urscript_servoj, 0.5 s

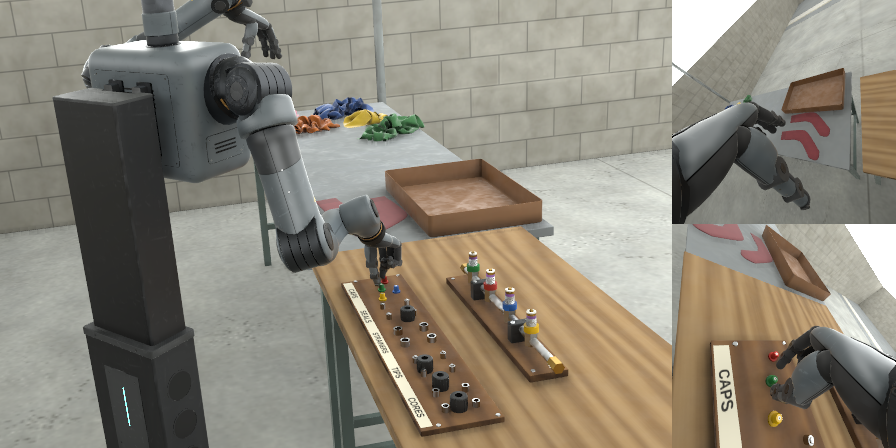R joints -10 24 -31 101 -5 -49 34, 467 -186 39, 0 -1 -100, 100 10 0, 13, tips 17 26 124, 25 66 125, 6 44 75, -13 40 67. L joints 48 67 -19 123 63 -98 51, 561 230 530, 0 0 -100, -100 0 0, 96, tips 17 13 122, 29 -106 123, 6 -107 125, -18 -107 121. Torso joints 875. Base. Camera -1036 -1279 841, 73 59 -34, 61 -79 -7
servoj([-0.1700, 0.4144, -0.5459, 1.7708, -0.0903, -0.8506, 0.5953]) # right
rq_move(221) # right
set_thumb([0.017, 0.026, 0.124]) # right
set_index([0.025, 0.066, 0.125]) # right
set_middle([0.006, 0.044, 0.075]) # right
set_ring([-0.013, 0.040, 0.067]) # right
servoj([0.8407, 1.1608, -0.3399, 2.1520, 1.1036, -1.7023, 0.8955]) # left
rq_move(0) # left
set_thumb([0.017, 0.013, 0.122]) # left
set_index([0.029, -0.106, 0.123]) # left
set_middle([0.006, -0.107, 0.125]) # left
set_ring([-0.018, -0.107, 0.121]) # left
set_torso([0.875])
set_base([0.000, 0.000, 0.0000])

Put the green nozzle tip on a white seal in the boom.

servoj([-0.1691, 0.4134, -0.5464, 1.7685, -0.0909, -0.8499, 0.5957]) # right
rq_move(254) # right
set_middle([0.006, 0.044, 0.076]) # right
